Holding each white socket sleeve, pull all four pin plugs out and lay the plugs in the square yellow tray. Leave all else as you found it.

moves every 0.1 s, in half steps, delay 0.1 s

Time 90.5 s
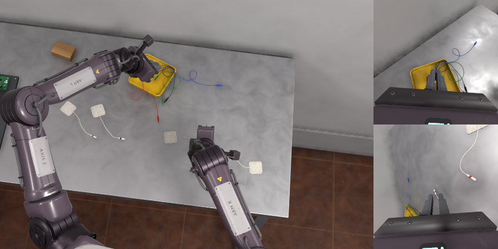C567 R529897412514579559498560420020e551840305 L491900475551579536558500419003e411811396

R498438432500500500533
R497444439
R498458454497500500500
R498472469
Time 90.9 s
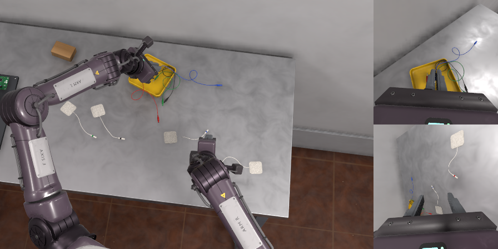C567 R529884399514579560498561420060e559833296 L491900474551578536558500419003e411811396

R500486483
hold
hold
hold
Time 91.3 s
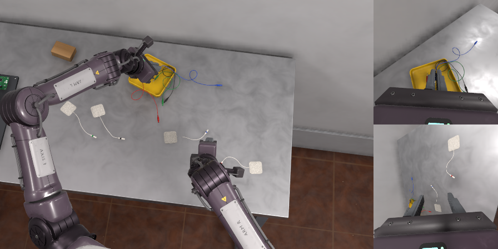C567 R529882396514580559498560420060e560832294 L491900474551578536558500419003e411811396

hold
hold
L500514497
L501528496
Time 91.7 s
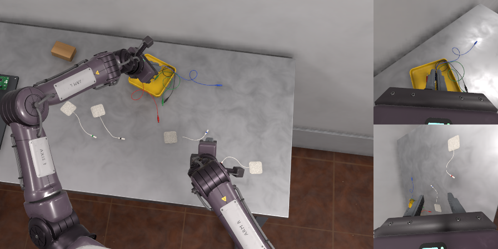C567 R529882396514580559498560420060e560832294 L491900474551578536558500419003e411811396

L501530496
L501520496500500500510
R498498496 L500510497
hold
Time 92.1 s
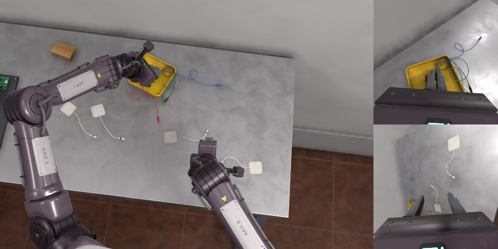C567 R529882396514580559498560420060e560832294 L491906474550579536558500419003e412814397

hold
hold
hold
L498498496
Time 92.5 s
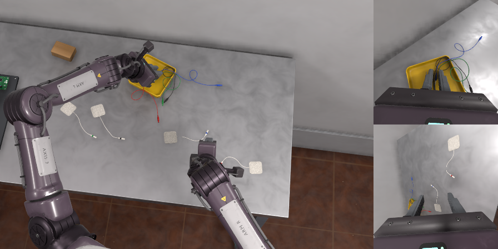C567 R528882396514580559498560420060e560831294 L491907474550578536558500419013e412814398

hold
hold
hold
hold
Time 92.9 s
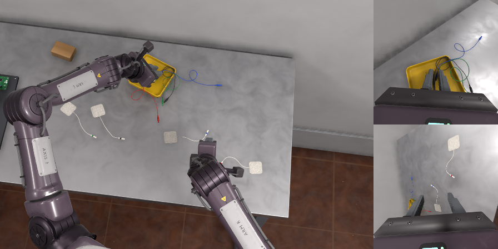C567 R529882396514580559498560420060e560832294 L491907474551578536558500419013e412814398

hold
hold
hold
hold
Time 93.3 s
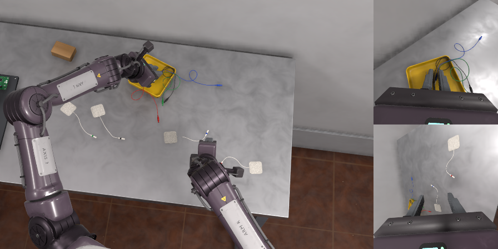C567 R529882396514580559498560420060e560832294 L491907474551578536558500419013e412814398

hold
hold
hold
hold
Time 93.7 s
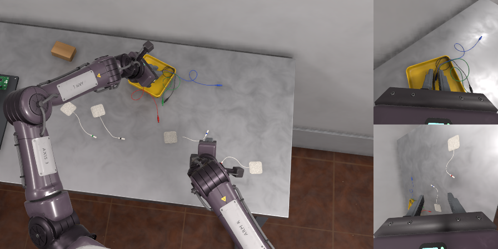C567 R529882396514580559498560420060e560832294 L491907474551578536558500419013e412814398

hold
hold
hold
hold
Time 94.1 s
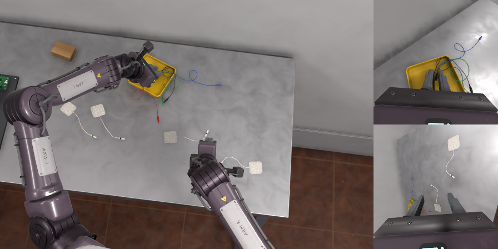C567 R529882396514580559498560420060e560832294 L491907474551578536558500419013e412814398

hold
hold
hold
hold
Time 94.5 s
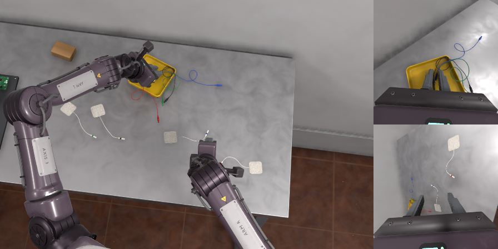C567 R529882396514580559498560420060e560832294 L491907474551578536558500419013e412814398

hold
hold
L500482497
L500464497
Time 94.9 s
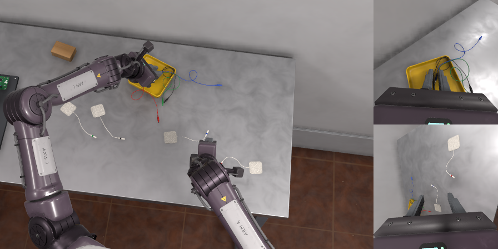C567 R529882396514580559498560420060e560832294 L491906474550579536558500419013e412814398

L499438494
L497422488501500498540
L488416472500500500540
L481418454500500500540
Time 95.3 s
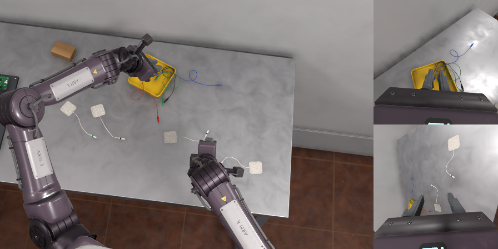C567 R529882396514580559498560420060e560831294 L490893473551578536558500419013e409809394

L479426448502500501540e456474465
L479438450502500501531
L485454462
L489470475
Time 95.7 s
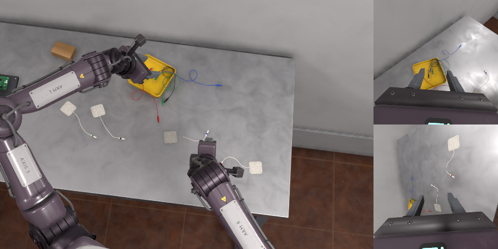C567 R528882396514580559498560420060e560831294 L486878462551578537558500419060e398803386

L495484486
hold
hold
hold
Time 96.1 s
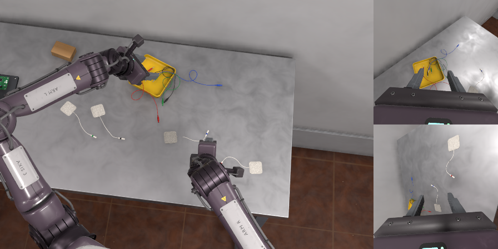C567 R529882396514580559498560420060e560831294 L485875460551578537558500419060e396801383

hold
hold
hold
hold
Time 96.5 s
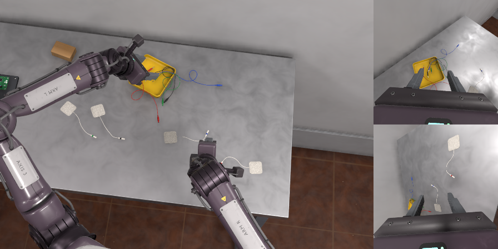C567 R528882396514580559498560420060e560831294 L485875460551578537558500419060e396801383

hold
hold
hold
hold
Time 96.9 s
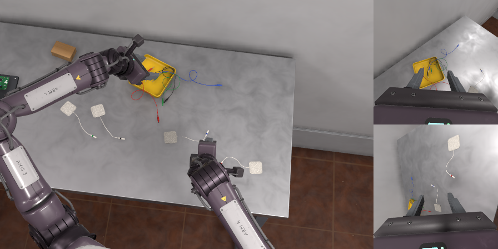C567 R528882396514580559498560420060e560831294 L485875461551578537558500419060e396801383

hold
hold
hold
hold
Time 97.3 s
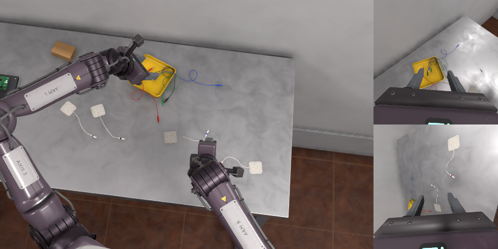C567 R529882396514580559498560420060e560831294 L485875461551578537558500419060e396801383

hold
hold
hold
hold
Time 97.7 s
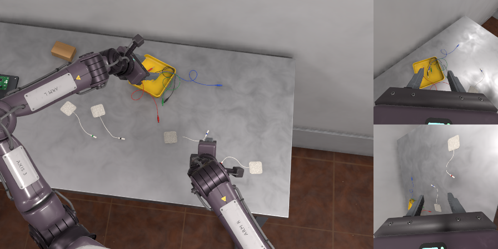C567 R529882396514580559498560420060e560831294 L485875461551578537558500419060e396801383

done
